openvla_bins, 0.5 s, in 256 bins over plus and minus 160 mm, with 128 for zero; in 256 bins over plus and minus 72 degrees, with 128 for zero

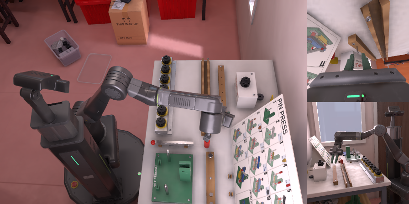R 301 46 1254, 43 -13 89, -86 -36 36, 22. Base. Camera 1155, -11 -56 -82

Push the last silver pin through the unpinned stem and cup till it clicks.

129 130 131 128 128 128 1 128 128 128
